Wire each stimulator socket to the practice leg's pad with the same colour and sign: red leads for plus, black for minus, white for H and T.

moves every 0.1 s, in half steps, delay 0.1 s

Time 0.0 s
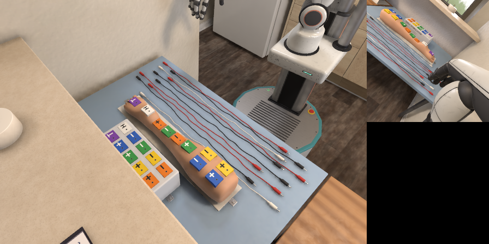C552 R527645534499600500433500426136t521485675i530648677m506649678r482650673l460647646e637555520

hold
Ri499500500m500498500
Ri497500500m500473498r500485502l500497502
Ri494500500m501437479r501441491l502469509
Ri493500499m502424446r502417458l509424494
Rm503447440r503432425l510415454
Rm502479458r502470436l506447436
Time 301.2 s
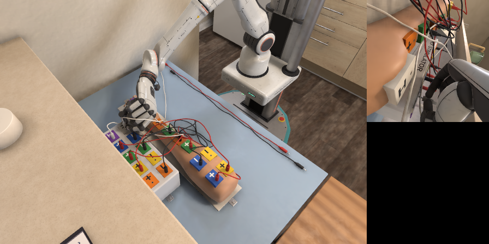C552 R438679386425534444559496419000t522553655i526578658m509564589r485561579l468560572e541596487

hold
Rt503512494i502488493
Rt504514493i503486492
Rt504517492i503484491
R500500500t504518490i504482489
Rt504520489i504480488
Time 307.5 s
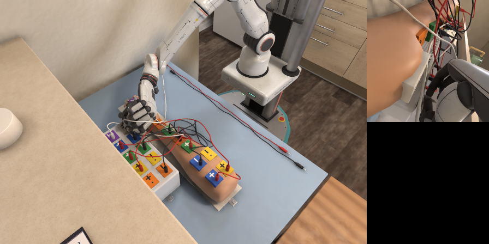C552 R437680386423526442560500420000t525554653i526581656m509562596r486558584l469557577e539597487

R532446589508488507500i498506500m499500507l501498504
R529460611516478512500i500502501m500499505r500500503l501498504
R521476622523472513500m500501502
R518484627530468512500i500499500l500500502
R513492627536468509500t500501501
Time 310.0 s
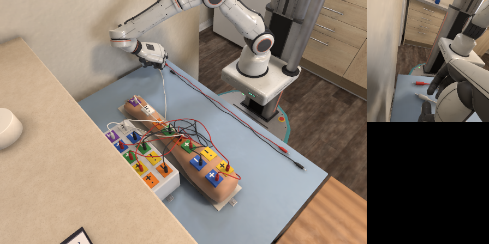C552 R455703504493597525596500530007t524546654i525588657m509562605r486557594l470556584e524607495

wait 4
R520518509
R536536518500496500500
R532538516
R517530507
R505526503
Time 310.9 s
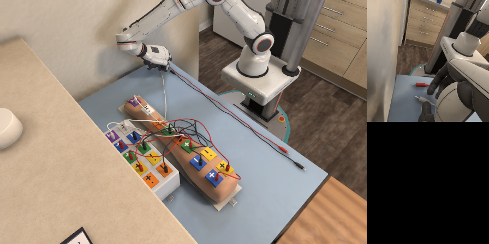C552 R460709506492597525595500531008t524546654i525588657m509562605r486557594l470556584e526605496

R502524501
R502514501
R503504499
Rt500503501i500496501
hold
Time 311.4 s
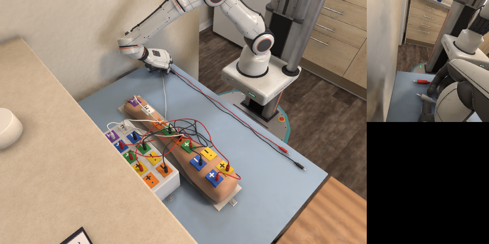C552 R460714506492597525595500531007t525546654i525588656m509562605r486557594l470556584e525606496

Rt500503501i501496501
Rt500503500i501495500
Ri500495500
Rt499503500i500495500
Rt499498500i499500500
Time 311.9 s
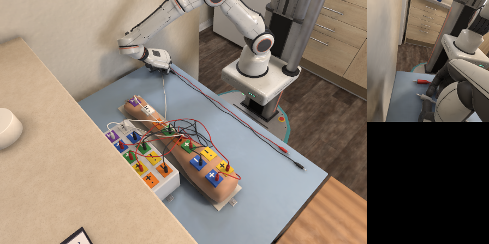C552 R460714506492597524595500531000t525551654i526581656m509562605r486557594l470556584e525606496

Rt500502499i501497498m500500498r500500498l501500499
Rt500506497i501494496m500499495r500500496l501500496
Rt501508497i502492496r500500496
Rm500500495r500500496l501501496
Rt500508497i501492497m500500495r500500496l501501496
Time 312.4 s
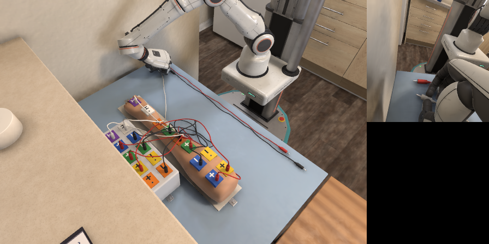C552 R460714506492597524595500531000t525552653i527579655m509561600r486557590l470556581e525606496

Rr500500496
Rt501509498m500500496r500501496l500501497
Rt501509497m500500496r500501496l500501497
R503484490497500501500t502514494i503487493m500500496r499501496l500501497
R508454470495502502500t502517492i503484491m500501497r499501497l500501497
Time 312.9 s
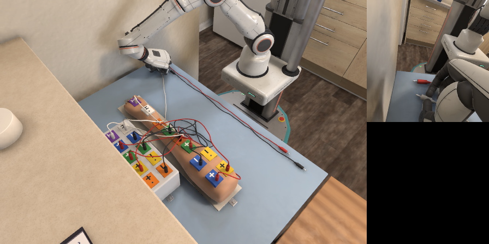C552 R460714506492597524595500531000t525552653i526578656m509561593r486557583l470558575e525606496

R507430456483506506500t502516493i503485492m500501497r499502498
R507424451462512515500t501513494i501487493m500502498r500502498l500501498
R506426453445518520500t502515493i501485492m500502498l500501499
R504428447440520521500t502517491i501484491r500502498
R502430439439520523500t503518491i504483490
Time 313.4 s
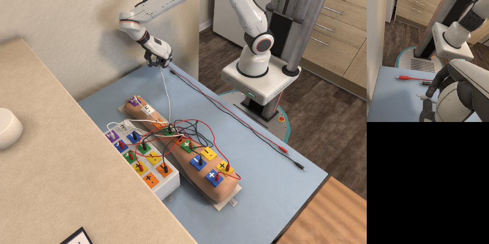C552 R461696492482598496597519518000t524553654i526578656m509564589r486560580l469559572e536597500

R502430435438520525500t503519491
R504434431439520523500i502482490
R504436424439522523500
R502438416437524522500
R501440409438526520500
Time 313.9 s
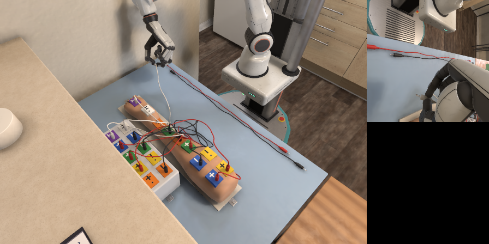C552 R460678470457577453590539482000t524553654i527578657m509564589r486561579l469560572e555587507

R500444402440526517500
R501448397442526513500
R499456392442528509500
R499464387446528506500
R499472380449528501500
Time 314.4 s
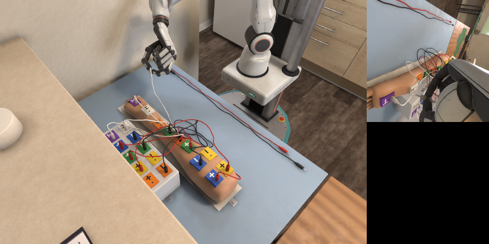C552 R458663441435542436576528441000t525553655i527578657m509564589r486561579l469560572e568583508

R499482380454528497500
R497502391462524495500
R499522408473518491500
R500528438483512493500
R501516473492506498500
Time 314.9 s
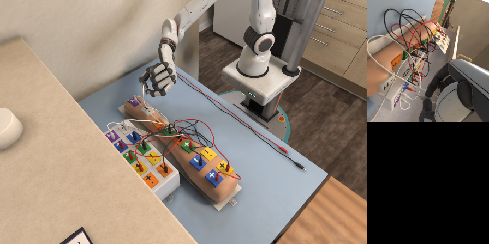C552 R456663413423527442561501420000t525553654i527578657m509564589r486561579l469560572e567584504

hold
hold
Rt503515492i501486492m500500499
Rt503511495i501490495m500501498r499502498l500501499
R500520500497498498500t503508496i502492496m500500499r499501499
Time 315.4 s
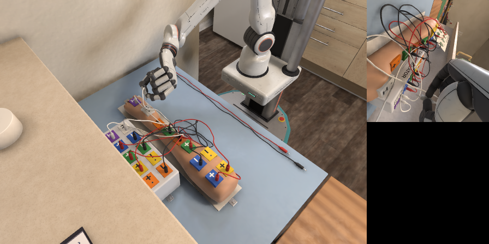C552 R456664411422526443559500419000t525553654i526578657m509564588r486561579l469560572e565584503

R499560502492500493500
R498580503492500493500t502510495i501491495m500499501l501499501
R498566503
R499542502t502512494i502489494r500500501
R502524501t502510495i502491495
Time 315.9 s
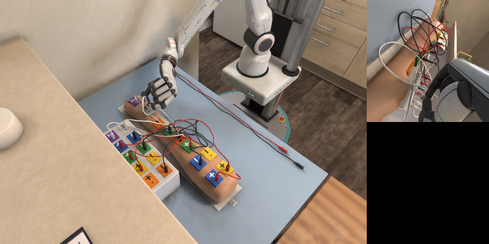C552 R456679411424526441560494420000t526553654i526578657m509564588r485561579l468560572e555587499

R502512501t501509496i501492496
R502510501i501492496
R502506501
Rt503510495i502490494
Rt503512494i502488493
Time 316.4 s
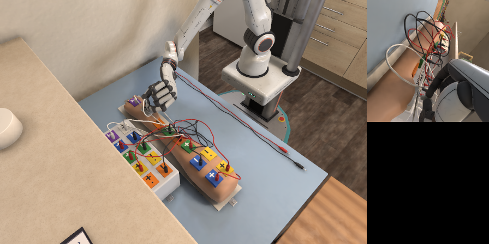C552 R456681411423526441560494420000t524553654i526578657m509564588r485561579l469560572e552588499

Rt503514493i503486492
Rt503516492i503485491
Rt504518491i504483490
Rt504519490i504482489
R502502501
R502496501
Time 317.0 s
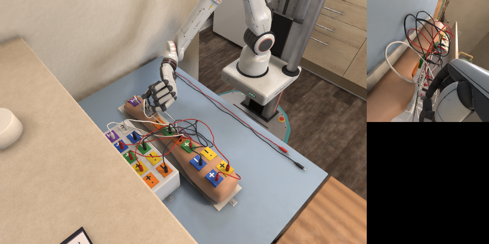C552 R456681411423526441560494420000t525553654i526578657m509564588r485561579l469560572e553588499

R502492501
R502492501t503518491i503483490
Rt503513493i503487493m500501500r500501499l500500499
Rt501509496i500491495m500501499r500501498
Rt501508496r500500499
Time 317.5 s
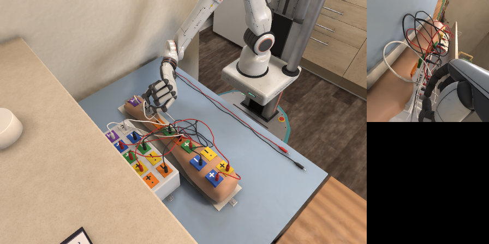C552 R456680411424526441560494420000t526553655i529578657m509564588r486562579l468560572e554588499

Rm500499500l501500500
Ri502492496
R500498500497500501500
R500500500492500507500
R502502501487500511500
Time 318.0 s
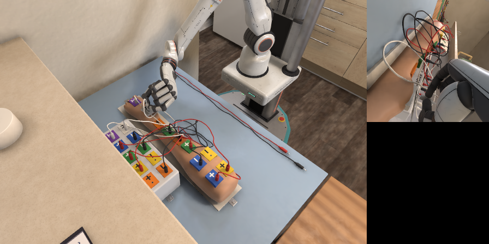C552 R456680411423525441560494420000t526553655i527578657m509564588r486561579l468560571e553588499

R502502501491500508500t502510495i501491495m500500501r500500501l501500501
R500502500t501509496i500492496
R500504500
R502506501t502509496
hold
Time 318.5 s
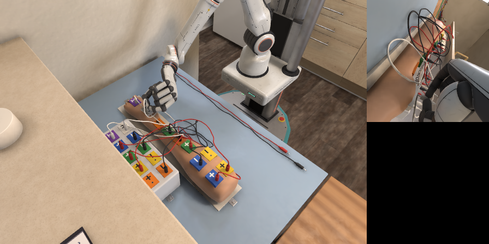C552 R456681411422518440560492420000t525553655i526578657m509564589r486561580l469560572e550590498

Rt503511494i502490494
Rt503513493i503488493
Rt503515492i503486492
R502502501t503518491i503484490
R502496501t503519490i502482489
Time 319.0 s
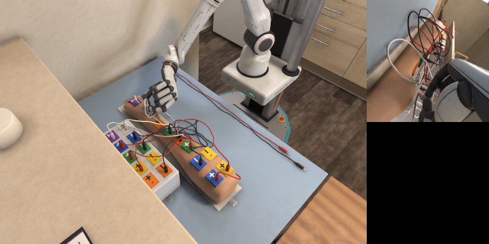C552 R456681411422518440560492420000t525553654i527578657m509564589r486561580l469560572e549590498

R501492503i503482489
R501492503
Rt503514492i501487492m500501499r499500499
Rt503510495i502492496m500501498r499501498l500500499
Rt502509495i501493496m500501499
